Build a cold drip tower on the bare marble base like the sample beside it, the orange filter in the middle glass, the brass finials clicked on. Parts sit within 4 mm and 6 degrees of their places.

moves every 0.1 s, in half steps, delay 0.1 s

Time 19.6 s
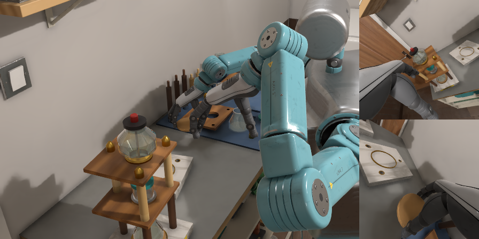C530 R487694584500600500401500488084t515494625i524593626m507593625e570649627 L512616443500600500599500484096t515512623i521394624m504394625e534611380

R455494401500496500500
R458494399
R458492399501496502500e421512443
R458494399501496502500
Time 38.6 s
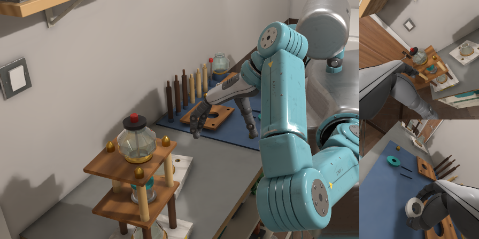C530 R573699672501600500413501450049t516514624i524578625m507578625e624633629 L513616443500600500599500484096t515512623i521394624m504394625e534611381

R431482413
R430482411
R430482411
R431484413
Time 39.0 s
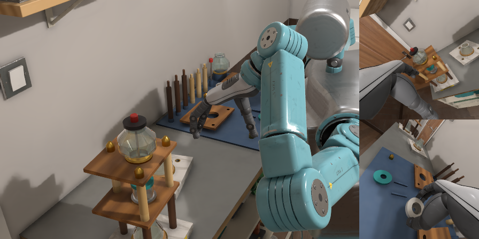C530 R558694653501600501413501450049t516514624i524578625m507578625e631631626 L512616443500600500599500484096t515512623i521394624m504394625e534611381

R432484415
R431484413
R431484413
R432482415e469502514
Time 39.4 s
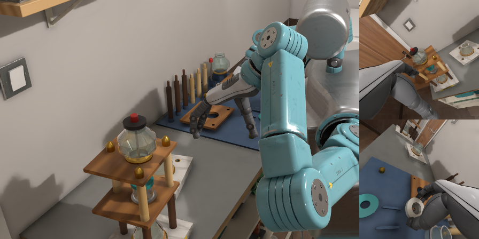C530 R543691635501600500413501450049t516514624i524578625m507578625e629628627 L512616443500600500599500484096t515512623i521394624m504394625e534611381

R432482415e461506517
R432482415
R434484414
R432484415
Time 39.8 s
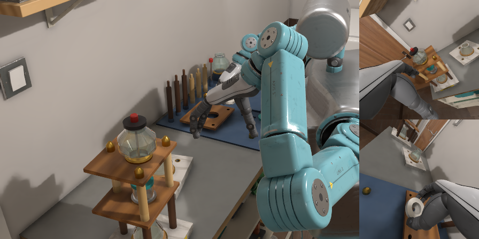C530 R529687617501600500413501450049t516514624i524578625m507578625e620629630 L513616443500600500599500484096t515512623i521394624m504394625e534611380

R432484415
R432482415
R432482415
R432482415
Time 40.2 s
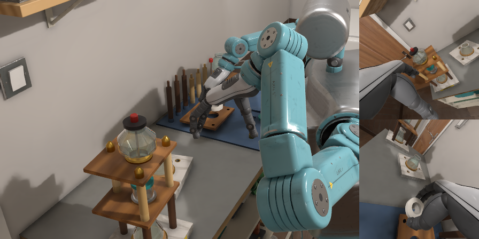C530 R514684598501600500413501450049t516514624i524578625m507578625e604630634 L512616443500600500599500484096t515512623i521394624m504394625e534611380

R432484415
R432482415
R432482415e397500480
R432482415e397496473
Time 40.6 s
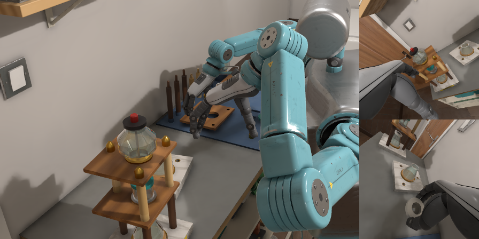C530 R498680577501600500413501450049t516514624i524578625m507578625e577632632 L512616443500600500599500484096t515512623i521394624m504394625e534611380

R432484415e399496465
R432484415e400496455
R432482415e405494447
R434482414e411492442
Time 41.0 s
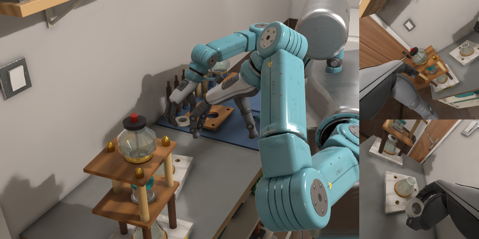C530 R483676559501600500413501450049t516514624i524578625m507578625e555630622 L513616443500600500599500484096t515512623i521394624m504394625e534611381

R434484414
R435490420
R438498425
R457512444
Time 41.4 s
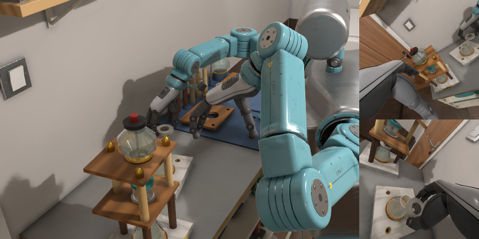C530 R469674542501600500413501450049t516514624i524578625m507578625e538630608 L512616443500600500599500484096t515512623i521394624m504394625e534611381

R478528471
R493524492
R500512500
R500502500
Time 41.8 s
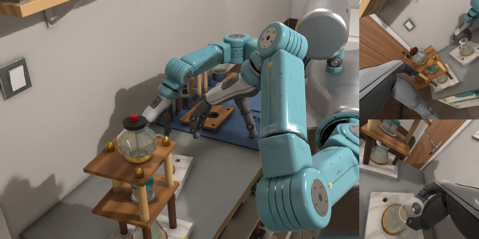C530 R466678538501600500413500450049t516514624i524578625m507578625e536632604 L512616443500600500599500484096t515512623i521394624m504394625e534611381

hold
hold
R503506501
R506516499
R505522497
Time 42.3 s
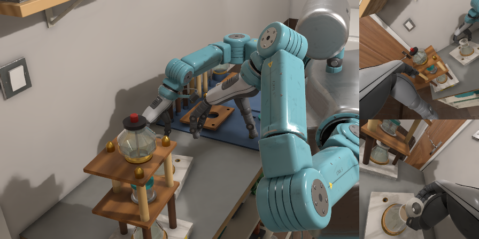C530 R467679538500600500413500450049t516514624i524578625m507578625e536633604 L512616443500600500599500484096t515512623i521394624m504394625e534611380

R503522498
R502520499e500502500
R500520500
R498516501
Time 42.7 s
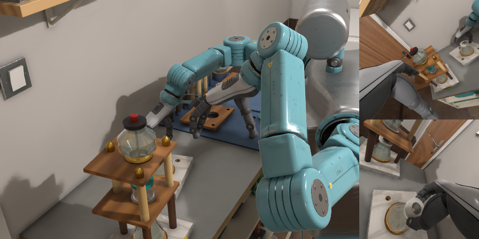C530 R467684537500600500413500450049t516514624i524578625m507578625e536634604 L512616443500600500599500484096t515512623i521394624m504394625e534611380

R500514500
hold
hold
R500500500t500512499i500494500m500493499
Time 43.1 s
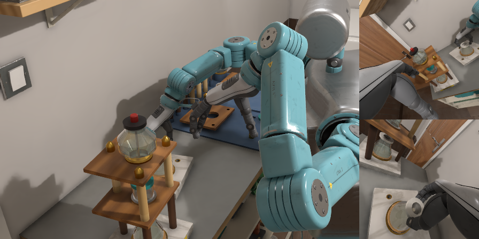C530 R467686537500600500413500450049t516514624i524578625m507578625e536635604 L512616443500600500599500484096t515512623i521394624m504394625e534611380

Rt500506500i500497500m500497500
Rt500499500i500501500m500501500
hold
Rt500499500i500502500m500502500
Rt500498500i500502500m500502500
Rt500496500i500504500m500504500
Rt500494500i500507500m500507500
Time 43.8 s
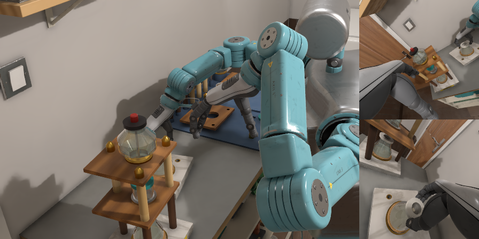C530 R467686537500600500413500450054t515511624i524580625m507580625e536635604 L512616443500600500599500484096t515512623i521394624m504394625e534611380

hold
hold
Rt500499500
hold
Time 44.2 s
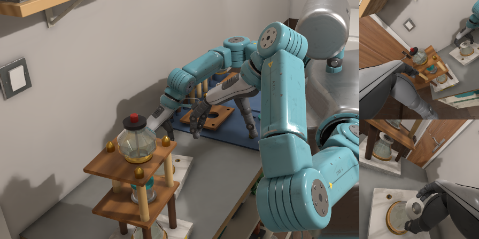C530 R467686537500600500413500450066t515506624i524587625m507587625e536635604 L512616443500600500599500484096t515512623i521394624m504394625e534611380

Rt500502500i500498500m500499500
R500486500t500508500i500493500m500493500
R499466503t500513500i500488500m500488500
R501450525t500512500i500488500m500488500
R504444553500502500500t500502500i500499500m500499500
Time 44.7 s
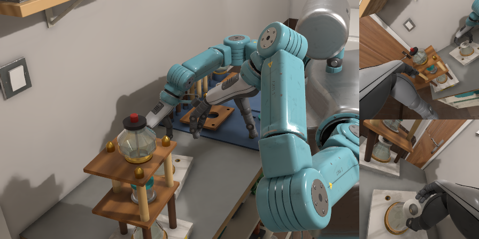C530 R467680539500600500413500450044t515517624i524576625m507576625e537632606 L512616443500600500599500484096t515512623i521394624m504394625e534611380

R506452580500506500500i500499500m500499500
R508466598500506500500t500502500i500497500m500497500
R507476608500506500500e551488549
R507480608500506500500t500505500e549488543
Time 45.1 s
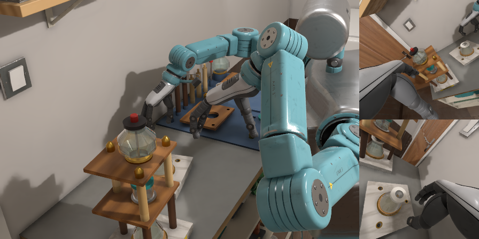C530 R469672559500600500411500454040t515518624i524573625m507574625e546629616 L512616443500600500599500484096t515512623i521394624m504394625e534611380

R507478608500506500500i499498500m500498500e549492538
R507478608500506500500t499500500i499500500m500499500e546496533
R507480608500506500500t500501500e543496528
R507478608502506499500t500501500i500501500
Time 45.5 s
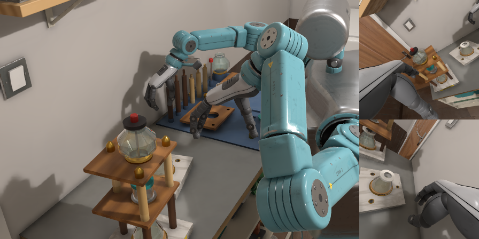C530 R470667582500600499409499458037t515520624i523572625m507572625e557628623 L512616443500600500599500484096t515512623i521394624m504394625e534611380

R508478607502506499500m500501500
R507478605500506500500
R507480608500506500500
R507480608500506500500
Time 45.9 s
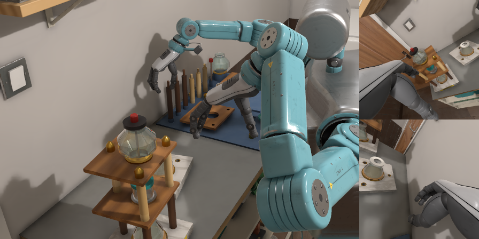C530 R471663602500600499408500461036t515521624i523572625m507573625e562628626 L512616443500600500599500484096t515512623i521394624m504394625e534611380

R508486603502506499500
R507494596502506499500
R505510570e503496501
R500526535500502500500
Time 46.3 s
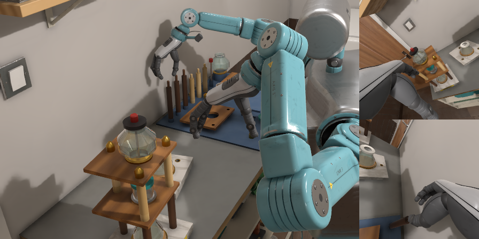C530 R473661624500600499406500465036t515521624i523573625m507573625e564628627 L512616443500600500599500484096t515512623i521394624m504394625e534611380

R500522512
R501512502
R500502500
hold
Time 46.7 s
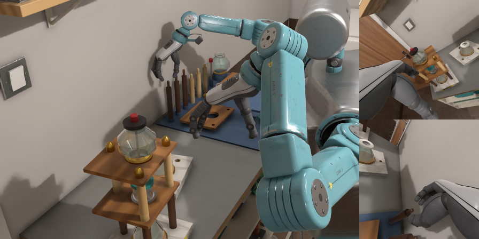C530 R473665627500600500406500466036t515521624i523573625m507573625e564628627 L512616443500600500599500484096t515512623i521394624m504394625e534611380

hold
R497512499
R497530499t500501500i500499500m500499500
R498546501t500505500i500495500m500495500
R501554502
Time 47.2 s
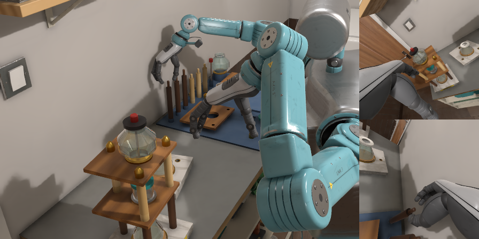C530 R473670626500600500406500466034t515522624i523571625m507571625e564630627 L512616443500600500599500484096t515512623i521394624m504394625e534611380

R500550500501500502500t500505500i500495500m500495500
R500538500t500504500i500495500m500495500
R500522500t500504500i500495500m500495500
Rt500504500i500495500m500495500
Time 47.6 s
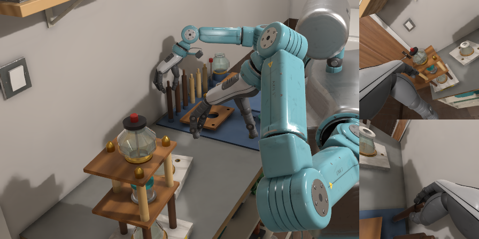C530 R473679626500600500406500466022t515528624i523565625m507565625e565633628 L512616443500600500599500484096t515512623i521394624m504394625e534611380

Rt500504500i500495500m500495500
Rt500504500i500495500m500495500
Rt499500500i500499500m500495500
Rt500503499i500498499m500499499
Rt501513496i499494498m499496497
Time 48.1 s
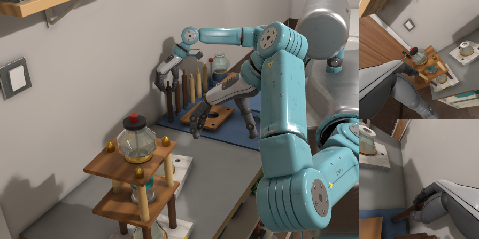C530 R473679626499600500406500466016t515530625i524561626m507560626e565633628 L512616443500600500599500484096t515512623i521394624m504394625e534611380

Rt502520493i499492497m499494496
Rt501518494
R500486500i498491497m500493497
R500468500
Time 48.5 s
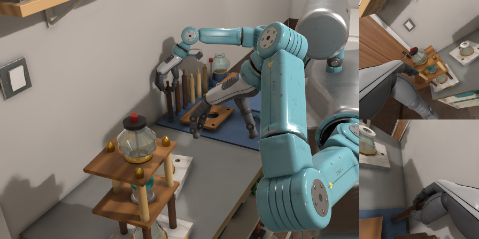C530 R473679626500600500406500466012t515532624i524561625m506559624e565633628 L512616443500600500599500484096t515512623i521394624m504394625e534611380

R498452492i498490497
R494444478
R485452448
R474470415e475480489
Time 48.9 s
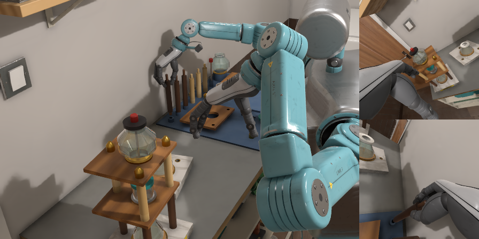C530 R472668623499600500406499466012t515532624i524560625m506559624e564630627 L513616443500600500599500484096t515512623i521394624m504394625e534611380

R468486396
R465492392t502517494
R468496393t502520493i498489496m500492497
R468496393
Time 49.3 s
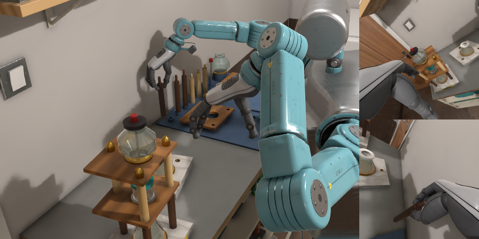C530 R466665604500600500406500466012t515532624i524560625m506559625e558628624 L512616443500600500599500484096t515512623i521394624m504394625e534611381

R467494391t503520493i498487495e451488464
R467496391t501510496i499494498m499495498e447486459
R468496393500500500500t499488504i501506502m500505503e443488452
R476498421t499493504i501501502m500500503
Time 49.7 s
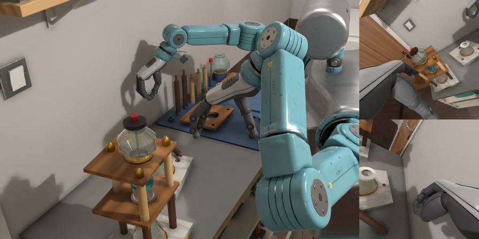C530 R458664578500600500406500466000t516546620i523554623m506553622e545625614 L513616443500600500599500484096t515512623i521394624m504394625e534611381

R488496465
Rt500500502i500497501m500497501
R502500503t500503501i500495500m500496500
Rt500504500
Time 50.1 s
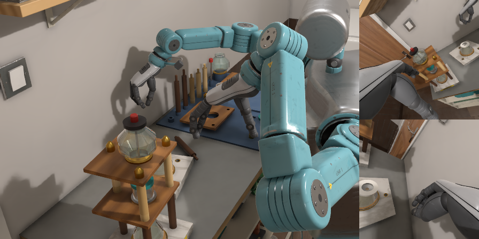C530 R456664571500600500406500466000t515539624i524554626m506553625e542625612 L513616443500600500599500484096t515512623i521394624m504394625e534611381

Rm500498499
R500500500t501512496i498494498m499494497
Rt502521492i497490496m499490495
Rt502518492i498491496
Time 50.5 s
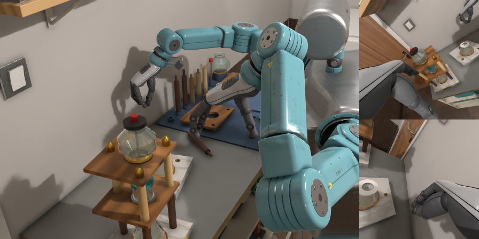C530 R456664571500600500406500466000t515543624i523550625m506550625e542625612 L513616443500600500599500484096t515512623i521394624m504394625e534611381

Rt501509497i499496498m500496498
Rt501505498i499498499m500498499
Rt500497500i500507502m499496496
Rt500479504i500525505m498489482
Rt499464503i496544502m499489464
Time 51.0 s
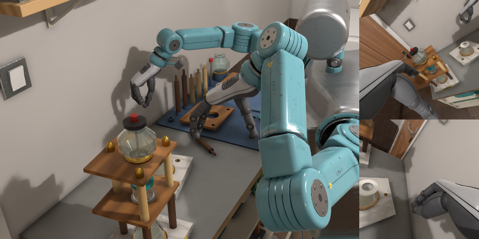C530 R456664571500600500406500466000t515543624i524552625m506549624e542625612 L512616443500600500599500484096t515512623i521394624m504394625e534611381

Rt498457500i494544497m500497458
Rt501467497i495526496m501505469
Rt501478496i494517495m502505486
Rt501487497m501502495
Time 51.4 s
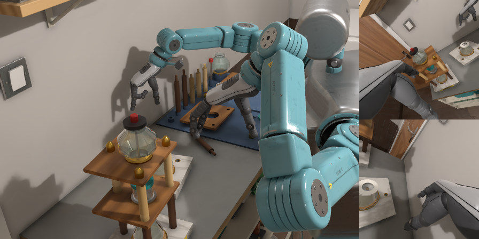C530 R456664571500600500406500466057t515498625i519597627m505542577e542625612 L512616443500600500599500484096t515512623i521394624m504394625e534611381

hold
hold
hold
R515510502t500508501i500495501
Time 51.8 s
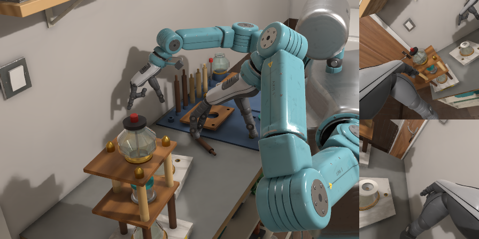C530 R456664571500600500406500466070t515488623i515604624m506543575e542625612 L512616443500600500599500484096t515512623i521394624m504394625e534611381

R536524506500498500500t500514501i500490501
R560540511500494500500t500516501i500488500
R575552513500494500500t500513500
R585558514500494500500t500513500i500492499
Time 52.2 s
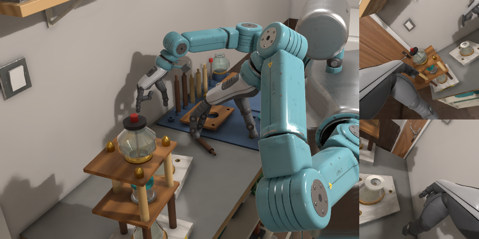C530 R465670573500600501407500463050t516503624i515591626m506543575e551629620 L512616443500600500599500484096t515512623i521394624m504394625e534611381

R590560514499492498500t500514500i500489500
R590560514499492498500t500513500i500487500
R588560515499492498500t500509500i500487500e574512534
R589560516500492500500t500501500i500497500m500500499
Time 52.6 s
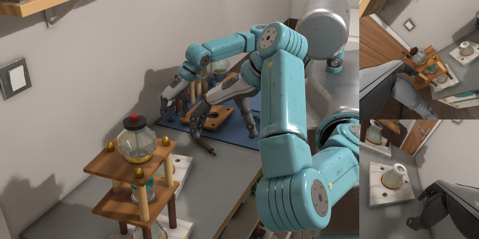C530 R484683575499600500409500459028t516518624i515579625m506543575e567633629 L512616443500600500599500484096t515512623i521394624m504394625e534611380

R588560515502494499500t500509499i501491499m500500497
R580564513501494497500t500501500i500497500m500501500
R566564509499494498500t500503499i500494499
R541556506t501511498i501487498m500500498
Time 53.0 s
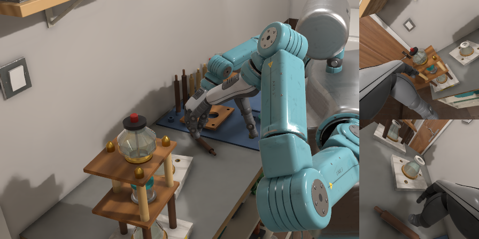C530 R502696578500600501411500454019t516523624i516571625m506544573e582636633 L513616443500600500599500484096t515512623i521394624m504394625e534611380

R518542503t500499500i500501500m500500501
R505524501i499505501
Rm500500502
R498500501
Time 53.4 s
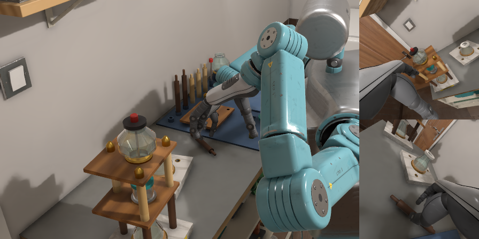C530 R506704579500600500411500453019t516524624i516571625m506544574e583637633 L512616443500600500599500484096t515512623i521394624m504394625e534611381

hold
hold
hold
R498512497
R495524496500498500500t500503500i500498500
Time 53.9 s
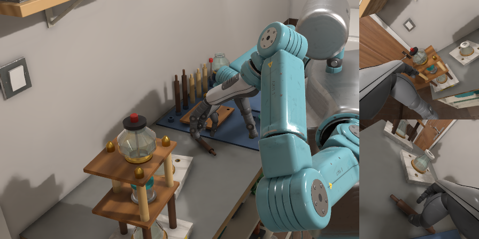C530 R506704579500600501411500454021t515522624i515572625m506544574e583638633 L513616443500600500599500484096t515512623i521394624m504394625e534611381

R496530498t500505500i500495500
R499530498
R500526500t500504500i500495500
R500520500t500503500i500495500
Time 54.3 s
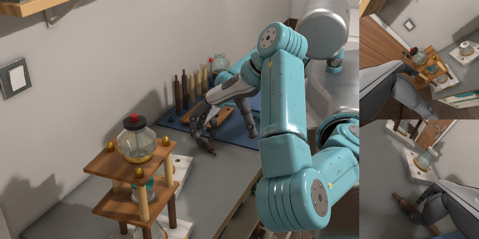C530 R505709579500600500412500453015t515526624i515569625m506544574e581639632 L512616443500600500599500484096t515512623i521394624m504394625e534611381

R500510500t500503500i500495500
Rt500503500i500495500
Rt499503500i500495500
Rt499503500i500495500
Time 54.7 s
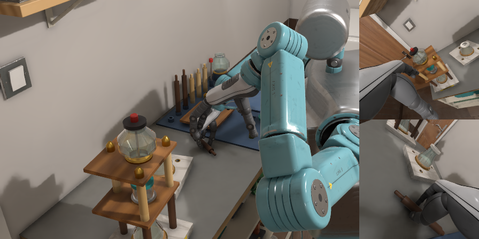C530 R505712579500600500412500453010t516529624i515564626m506544574e581640632 L512616443500600500599500484096t515512623i521394624m504394625e534611381

Rt500503499i501495498
Rt501512496i502487495m500500497
Rt503521493i504480492
Rt503523492i504480492m500500497
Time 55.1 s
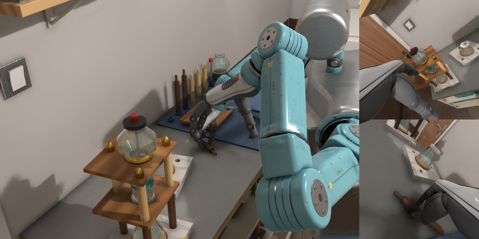C530 R505712579500600501412500453008t515529624i516560625m506544574e581640632 L512616443500600500599500484096t515512623i521394624m504394625e534611381

R500498500i503479492m500500497
R500486500m500500497
R500472500t503522492m500500497
R501456497m500500497
